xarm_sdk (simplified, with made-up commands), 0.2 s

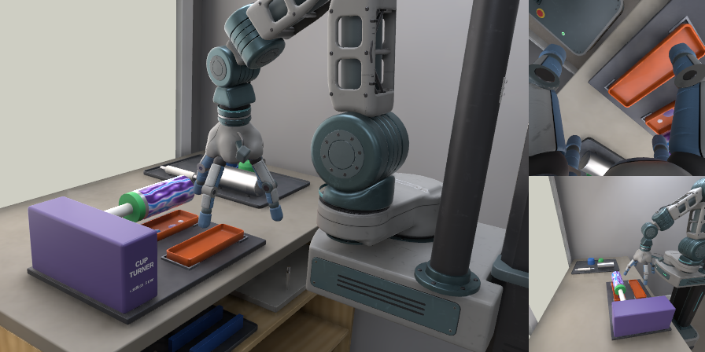R 359 99 109, 3 -14 -99, 100 0 3, 160, tips 0 -93 158, 94 0 157, 0 93 158, -94 0 157. Base. Camera -205 884 467, 51 -80 -30, -83 -55 6
arm.set_servo_cartesian([359.5, 99.0, 108.9, 178.0, 7.8, 90.0])
arm.set_gripper_position(850)
arm.move_thumb(0.0, -92.8, 157.6)
arm.move_index(94.2, 0.0, 157.0)
arm.move_middle(0.0, 92.9, 157.9)
arm.move_ring(-93.7, 0.0, 157.4)
base.move(0.0, 0.0, 0.0)

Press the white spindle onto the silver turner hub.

arm.set_servo_cartesian([363.9, 95.2, 122.8, 178.4, 7.5, 91.0])
arm.set_gripper_position(792)
arm.move_thumb(0.0, -80.8, 157.6)
arm.move_index(81.2, 0.0, 158.0)
arm.move_middle(0.0, 81.9, 157.9)
arm.move_ring(-81.7, 0.0, 157.5)
